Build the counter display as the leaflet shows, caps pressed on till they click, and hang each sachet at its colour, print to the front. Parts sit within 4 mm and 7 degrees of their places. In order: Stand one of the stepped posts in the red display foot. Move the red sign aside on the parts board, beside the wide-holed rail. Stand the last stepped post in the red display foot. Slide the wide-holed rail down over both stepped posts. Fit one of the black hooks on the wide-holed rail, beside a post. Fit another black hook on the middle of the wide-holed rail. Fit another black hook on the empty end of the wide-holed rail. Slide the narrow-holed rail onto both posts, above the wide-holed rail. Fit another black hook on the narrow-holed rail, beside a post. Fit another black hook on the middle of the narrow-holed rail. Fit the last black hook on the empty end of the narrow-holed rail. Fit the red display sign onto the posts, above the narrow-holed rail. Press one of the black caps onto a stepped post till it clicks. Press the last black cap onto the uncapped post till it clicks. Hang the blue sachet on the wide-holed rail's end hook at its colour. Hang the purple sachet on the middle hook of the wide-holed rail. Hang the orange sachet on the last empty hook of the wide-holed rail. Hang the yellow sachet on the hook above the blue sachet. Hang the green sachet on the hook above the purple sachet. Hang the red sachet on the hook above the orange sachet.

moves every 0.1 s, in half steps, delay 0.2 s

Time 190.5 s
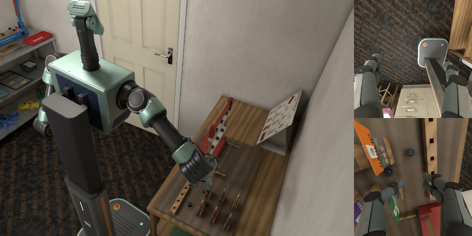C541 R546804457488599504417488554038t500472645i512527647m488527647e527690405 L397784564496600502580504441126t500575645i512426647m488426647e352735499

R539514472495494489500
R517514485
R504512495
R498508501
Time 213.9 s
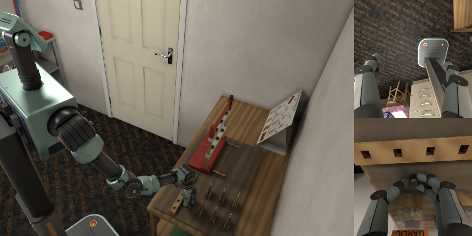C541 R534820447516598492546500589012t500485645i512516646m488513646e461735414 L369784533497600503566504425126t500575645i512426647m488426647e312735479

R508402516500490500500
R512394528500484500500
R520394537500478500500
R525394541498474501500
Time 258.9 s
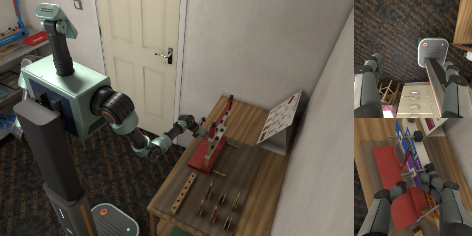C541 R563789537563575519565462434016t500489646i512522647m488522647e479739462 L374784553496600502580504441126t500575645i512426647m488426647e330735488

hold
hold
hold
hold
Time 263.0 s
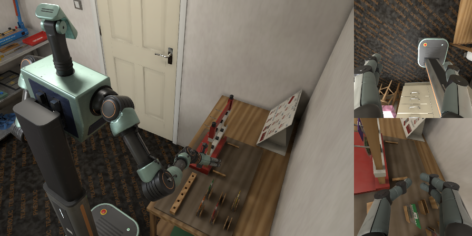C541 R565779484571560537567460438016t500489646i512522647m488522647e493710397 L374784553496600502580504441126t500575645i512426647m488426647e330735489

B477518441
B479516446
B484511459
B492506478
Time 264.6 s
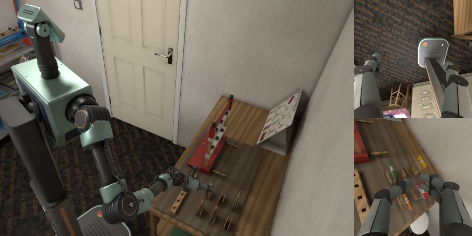C541 R551779444577560521552460425016t500489646i512522647m488522647e462710374 L379784552497600503566504425126t500575645i512426647m488426647e322735498

R452550433486486520500
R457546442490488518500
R472532461492490514500
R488522484
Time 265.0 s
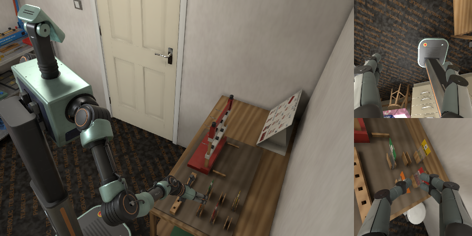C541 R543788433569569521562460432016t500489646i512522647m488522647e464701369 L379784552497600503566504425126t500575645i512426647m488426647e322735498

R498512501
R500506507
R498502504
hold
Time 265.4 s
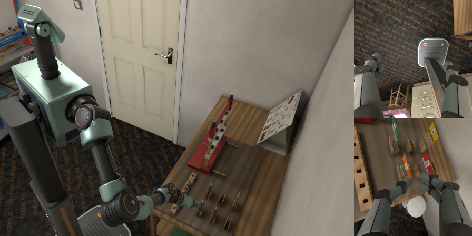C541 R540794429563574522567461436016t500489646i512522647m488522647e464700368 L379784552497600503566504425126t500575645i512426647m488426647e322736498

hold
hold
R506514510
R511530522
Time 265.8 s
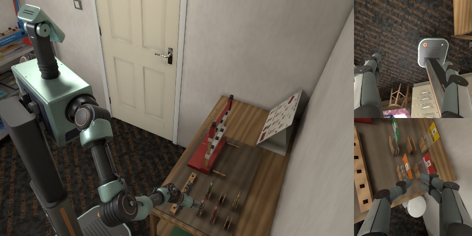C541 R540794429563574522567461436016t500489646i512522647m488522647e463701369 L379784552497600503566504425126t500575645i512426647m488426647e322735498

R510538524
R509532523498500501500
R505524516
R502514511
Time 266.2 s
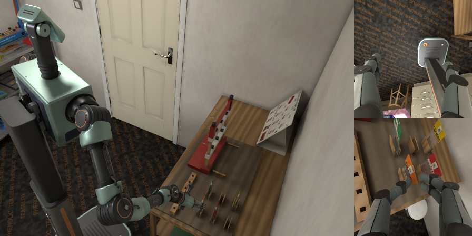C541 R542801433563574522567461436016t500489646i512522647m488522647e458711373 L379784552497600503566504425126t500575645i512426647m488426647e322735498

hold
hold
hold
hold
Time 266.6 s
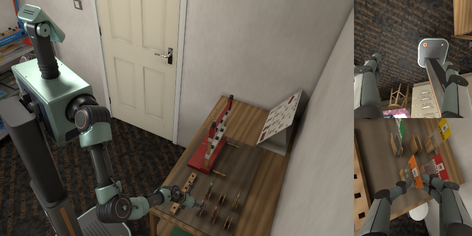C541 R543804435563575521567461437016t500489646i512522647m488522647e456717378 L379784552497600503566504425126t500575645i512426647m488426647e322735498

R500500500502498499500
hold
R497498499500500500500
hold
hold
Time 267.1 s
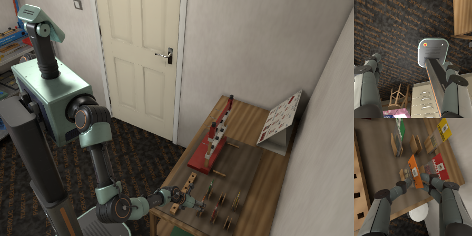C541 R543804434563574522567462437016t500489646i512522647m488522647e456717377 L379784552497600503566504425126t500575645i512426647m488426647e322735498

Rt500510495i500495500m500496500
Rt500512494
Rt500511494m500495500
Rt500506497i500497500m500496500
hold
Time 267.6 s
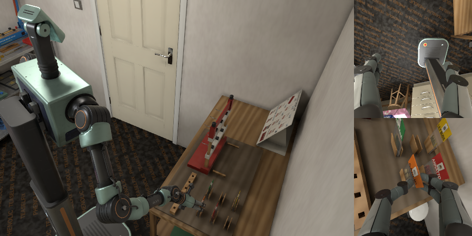C541 R543804434563574522567462437007t500496642i512519647m488520647e456717377 L379784552497600503566504425126t500575645i512426647m488426647e322735498

Rt500502499
Rt500503500i500498500m500498500
Ri500496499m500497499
Ri500495499m500496499
Rm500495499
Ri500494498
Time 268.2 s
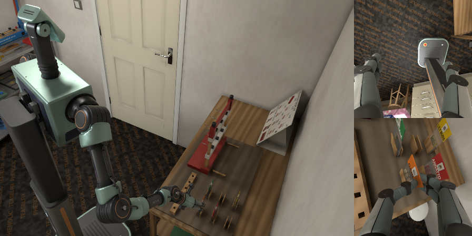C541 R543804434563574522567462437000t500502641i512517647m488517647e456717377 L379784552497600503566504425126t500575645i512426647m488426647e322735498

Rt500502498m500494498
R500496500t500501497i500495498
R500476500i500496498
R500454500
R498440501
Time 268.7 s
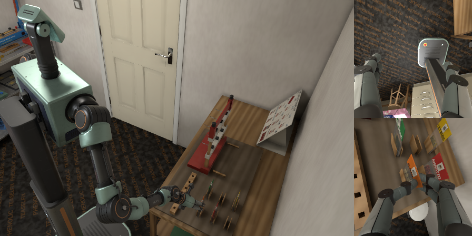C541 R543803434563574522567461437000t500501640i512515646m488516647e456717377 L379784552497600503566504425126t500575645i512426647m488426647e322735498

R497438507
R490448534505502497500
R484462566509504495500
R480474594513506494500
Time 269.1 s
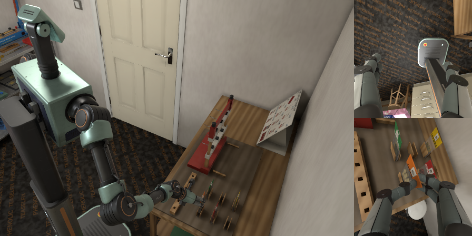C541 R543793435563575522567462437000t500500640i512514646m488515646e463706371 L379784552497600503566504425126t500575645i512426647m488426647e322735498

R480478606515506493500
R480484613513508494500
R482490612512510497500
R483494614510508501500
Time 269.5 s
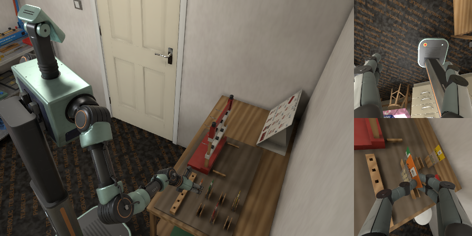C541 R540787451567570525564465431000t500500639i512514646m488515646e456717378 L379784552497600503566504425126t500575645i512426647m488426647e322736498

R485498613508506505500
R486500612504506507500
R488502611501504506500
R490502614500502507500
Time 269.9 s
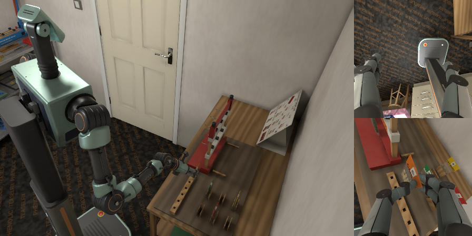C541 R536786475568569526559470425000t500500639i512514646m488515646e444736401 L379784552497600503566504425126t500575645i512426647m488426647e322735498

R492502610498498508500
R500500610495496508500
R505500607493494507500
R515496608490494506500
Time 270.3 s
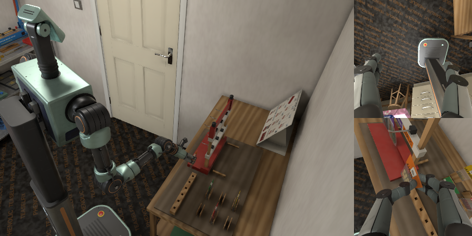C541 R535787498565572525559473424000t500500639i512514646m488515646e440744428 L379784552497600503566504425126t500575645i512426647m488426647e322735498

R523496599487492506500
R531496570489492502500
R533498538494496501500
R525498510497498502500
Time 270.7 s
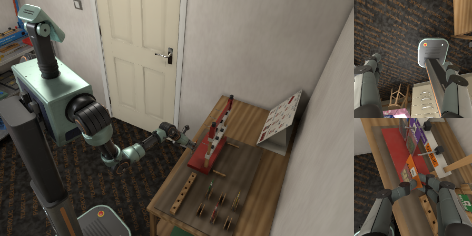C541 R538787520560577522564470429000t500500639i512514646m488515646e446741451 L379784552497600503566504425126t500575645i512426647m488426647e322735498

R516498495
R509500492
R505500492
hold
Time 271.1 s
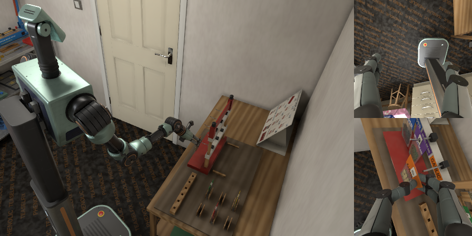C541 R543787526559578521566468432000t500500639i512514646m488515646e452738457 L379784552497600503566504425126t500575645i512426647m488426647e321735498

R499498498
hold
hold
hold
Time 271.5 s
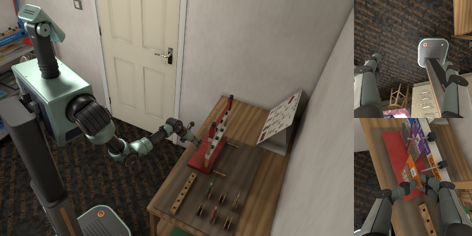C541 R544787525559578521566468432000t500500639i512514646m488515646e453738457 L379784552497600503566504425126t500575645i512426647m488426647e321735498

hold
R499498498
hold
hold
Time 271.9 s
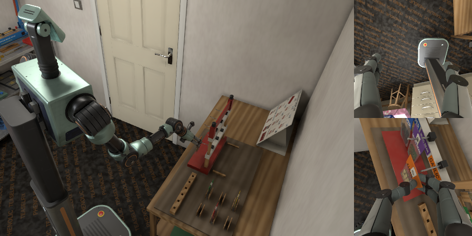C541 R544787525559578521566468432000t500500639i512514646m488515646e453738457 L379784552497600503566504425126t500575645i512426647m488426647e321735498

R503500493496502490500
R507502489493502485500
R507504489495502489500
R509500492
R510500494499500498500
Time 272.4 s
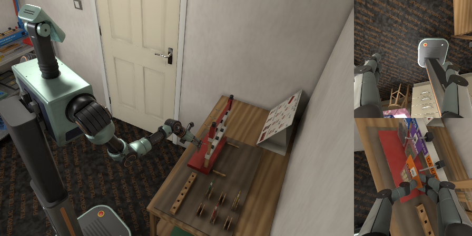C541 R545788524564575518563462432000t500500639i512514646m488515646e452738457 L379784552497600503566504425126t500575645i512426647m488426647e321735498

R512498493
R511500491
R511500491
hold
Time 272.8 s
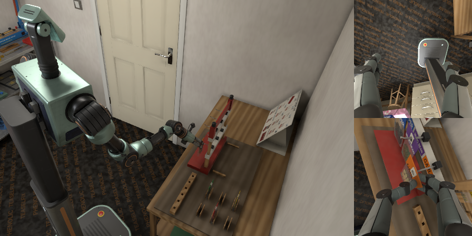C541 R548788522565574517563461432000t500500639i512514646m488515646e453738456 L379784552497600503566504425126t500575645i512426647m488426647e321735498

hold
hold
R505498497498500497500
R513500494496500493500
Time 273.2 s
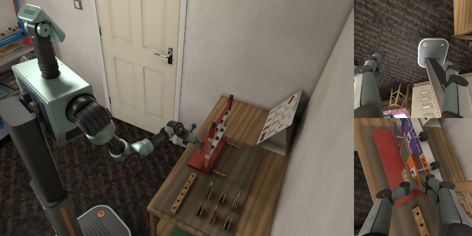C541 R549788522565574517563461432000t500500639i512514646m488515646e454738456 L379784552497600503566504425126t500575645i512426647m488426647e321735498

R522502489498498492500
R524502485498494492500
R518504487
R506504491
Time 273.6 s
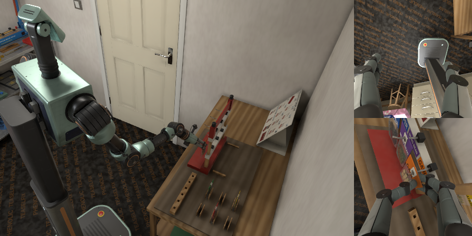C541 R552789520568572517562457434000t500500639i512514646m488515646e455738456 L379784552497600503566504425126t500575645i512426647m488426647e321735498

hold
R499498498
hold
hold
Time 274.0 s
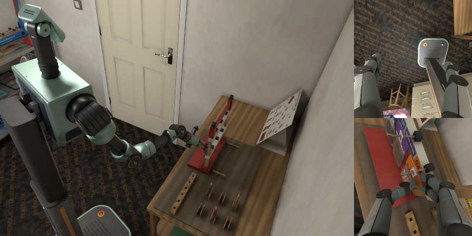C541 R554790519568571517562456435000t500500639i512514646m488515646e457738454 L379784552497600503566504425126t500575645i512426647m488426647e321735498

hold
hold
Rt500492503i500504499m500504499
Rt500490504
Rt500489505
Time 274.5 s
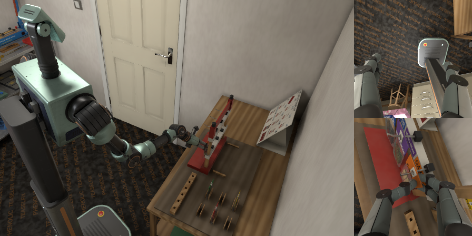C541 R554790519568571517562456435000t500500639i512514646m488515646e457738454 L379784552497600503566504425126t500575645i512426647m488426647e321735498

Rt500492504i500505501m500505501
Rt500497502i500506501m500506501
Rt500500501m500504501
Ri500503501
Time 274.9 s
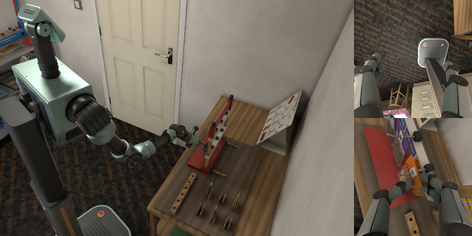C541 R554790519568571517562456435012t500489644i512518645m488519645e457738454 L379784552497600503566504425126t500575645i512426647m488426647e321735498

Ri500501501
hold
hold
hold
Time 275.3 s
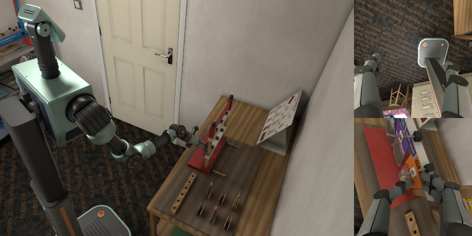C541 R554790519568571517562456435017t500489645i512523646m488522646e457738454 L379784552497600503566504425126t500575645i512426647m488426647e321735498

hold
hold
hold
hold
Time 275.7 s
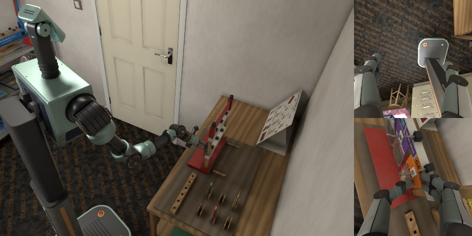C541 R554790519568571517562456435016t500489645i512523647m488522646e457738454 L379784552497600503566504425126t500575645i512426647m488426647e321735498

hold
hold
hold
hold
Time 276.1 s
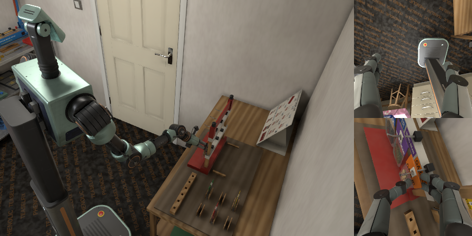C541 R554790519568571517562456435016t500489645i512523647m488522646e457738454 L379784552497600503566504425126t500575645i512426647m488426647e321735498

hold
hold
hold
hold
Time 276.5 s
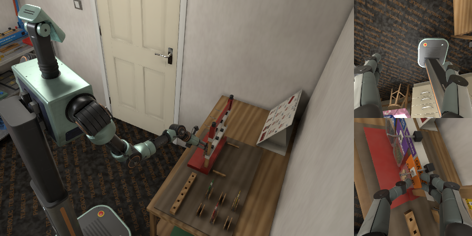C541 R554790519568571517562456435016t500489645i512523647m488522646e457738454 L379784552497600503566504425126t500575645i512426647m488426647e321735498

hold
hold
hold
hold
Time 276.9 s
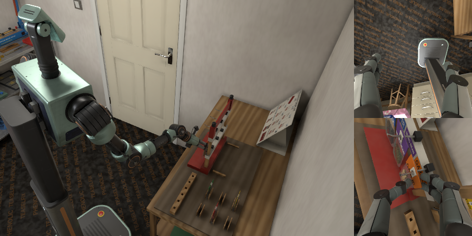C541 R554790519568571517562456435016t500489645i512523647m488522646e457738454 L379784552497600503566504425126t500575645i512426647m488426647e321735498

hold
hold
hold
hold
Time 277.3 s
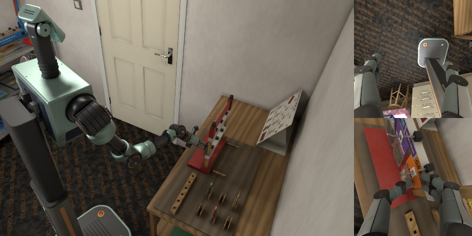C541 R554790519568571517562456435016t500489645i512523647m488522646e457738454 L379784552497600503566504425126t500575645i512426647m488426647e321735498

hold
hold
hold
hold
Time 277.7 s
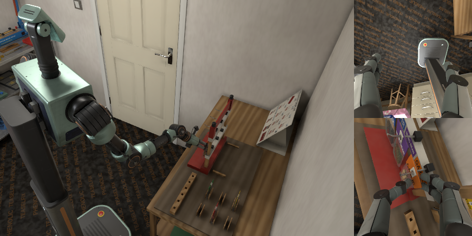C541 R554790519568571517562456435016t500489645i512523647m488522646e457738454 L379784552497600503566504425126t500575645i512426647m488426647e321735498

hold
hold
hold
R491478489
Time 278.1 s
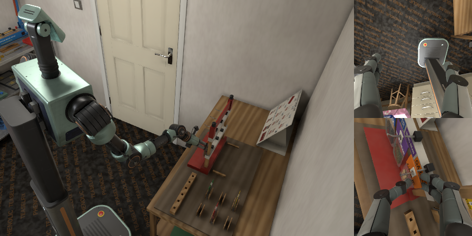C541 R554790519568571517562456435016t500489645i512523647m488522646e457738454 L379784552497600503566504425126t500575645i512426647m488426647e321735498

R481458477
R467452466504496502500
R459462457506492506500
R462482430509484506500
